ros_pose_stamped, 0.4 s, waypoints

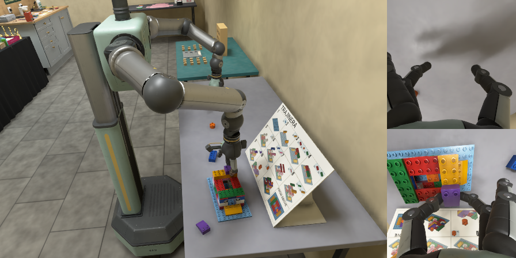R 431 -397 855, 0 2 -100, -8 100 2, 24, tips 0 -22 144, 23 86 142, 0 20 145, -23 86 142. L 475 260 819, 0 1 -100, 92 39 1, 76, tips 0 48 145, 23 -102 129, 0 -46 146, -23 -101 131. Base. Camera 273 -1119 1558, 3 82 -57, 100 -7 -6
right_pose: {position: {x: 0.4307, y: -0.3967, z: 0.8551}, orientation: {x: 0.042, y: -0.999, z: -0.008, w: 0.002}}
right_gripper: {position: 0.0244}
right_thumb: {thumb_x: 0.0000, thumb_y: -0.0222, thumb_z: 0.1437}
right_index: {index_x: 0.0230, index_y: 0.0864, index_z: 0.1416}
right_middle: {middle_x: 0.0000, middle_y: 0.0199, middle_z: 0.1450}
right_ring: {ring_x: -0.0230, ring_y: 0.0863, ring_z: 0.1417}
left_pose: {position: {x: 0.4746, y: 0.2604, z: 0.8194}, orientation: {x: -0.550, y: -0.835, z: -0.004, w: 0.001}}
left_gripper: {position: 0.0762}
left_thumb: {thumb_x: 0.0000, thumb_y: 0.0476, thumb_z: 0.1445}
left_index: {index_x: 0.0230, index_y: -0.1023, index_z: 0.1292}
left_middle: {middle_x: 0.0000, middle_y: -0.0463, middle_z: 0.1462}
left_ring: {ring_x: -0.0230, ring_y: -0.1005, ring_z: 0.1311}
base: {forward: 0.0000, left: 0.0000, turn_left: 0.000}

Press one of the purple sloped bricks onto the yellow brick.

right_pose: {position: {x: 0.4300, y: -0.3968, z: 0.8539}, orientation: {x: 0.042, y: -0.999, z: -0.010, w: 0.009}}
right_gripper: {position: 0.0256}
right_thumb: {thumb_x: 0.0000, thumb_y: -0.0228, thumb_z: 0.1442}
right_index: {index_x: 0.0230, index_y: 0.0863, index_z: 0.1417}
right_middle: {middle_x: 0.0000, middle_y: 0.0195, middle_z: 0.1456}
right_ring: {ring_x: -0.0230, ring_y: 0.0862, ring_z: 0.1417}
left_pose: {position: {x: 0.4753, y: 0.2594, z: 0.8198}, orientation: {x: -0.554, y: -0.833, z: -0.004, w: 0.001}}
left_thumb: {thumb_x: 0.0000, thumb_y: 0.0478, thumb_z: 0.1445}
left_index: {index_x: 0.0230, index_y: -0.1018, index_z: 0.1298}
left_middle: {middle_x: 0.0000, middle_y: -0.0467, middle_z: 0.1462}
left_ring: {ring_x: -0.0230, ring_y: -0.1036, ring_z: 0.1280}
base: {forward: 0.0006, left: -0.0005, turn_left: 0.000}
